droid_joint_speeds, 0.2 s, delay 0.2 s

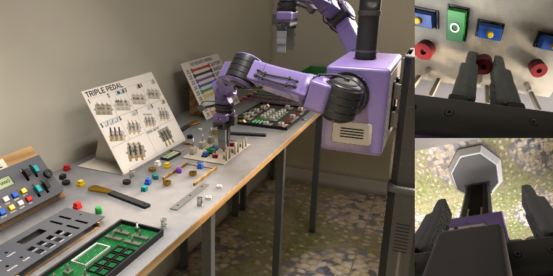R joints 141 44 86 110 87 134 -158, 334 -131 386, 0 0 -100, 0 -100 0, 94. L joints 103 -3 59 66 -41 -80 -97, 530 -58 33, 0 0 -100, -1 -100 0, 20. Torso joints 689. Base. Camera -162 1546 597, 41 -86 -30, -90 -43 0

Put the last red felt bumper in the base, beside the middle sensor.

[0.00, 0.00, 0.00, 0.00, 0.00, 0.00, 0.00, 0.00, -0.03, -0.01, -0.02, -0.02, -0.02, 0.04, -0.02, 0.83, 0.000, 0.000, 0.000, 0.00]
